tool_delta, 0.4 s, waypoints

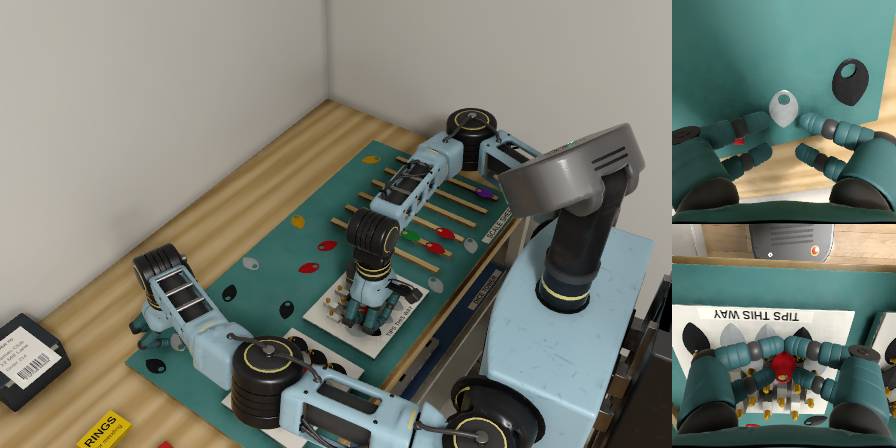R 50 994 788, 3 100 -2, -55 0 -83, 0, tips 19 -6 108, 19 7 108, -19 16 109, -19 -17 109. L -320 1011 776, -11 98 17, -85 0 -53, 24, tips 19 20 109, 19 -20 109, -19 -19 109, -19 19 109. Base. Camera 1023, -1 69 72, 100 2 0

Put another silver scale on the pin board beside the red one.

R500499506500500500500t500502500i500498499m500496498r500504498 L502499507500500500499t500499500i500500501m500499500r500501500 B500500500
